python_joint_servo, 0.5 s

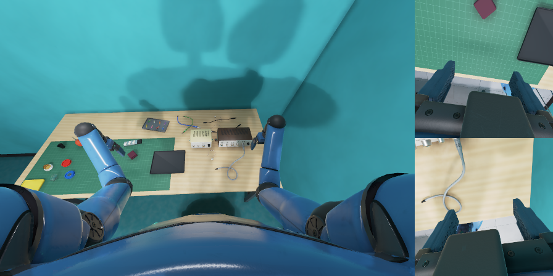R joints 15 17 97 0 -114 -15, 509 -332 231, 0 0 -100, 0 -100 0, 94. L joints 38 28 80 0 -108 -38, 488 529 230, 0 0 -100, 0 -100 0, 94. Torso joints 832. Base. Camera 101 -2 945, 56 -2 -83, -3 -100 0
right.servo_j([0.266, 0.292, 1.698, 0.000, -1.990, -0.266])
right.gripper.move(0.094)
left.servo_j([0.655, 0.481, 1.403, 0.000, -1.884, -0.655])
left.gripper.move(0.094)
torso.move(0.832)
base.move(0.000, 0.000, 0.000)

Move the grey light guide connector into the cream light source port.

right.servo_j([0.264, 0.296, 1.688, -0.001, -1.986, -0.264])
left.servo_j([0.653, 0.485, 1.394, -0.001, -1.880, -0.653])
base.move(0.005, 0.005, -0.041)
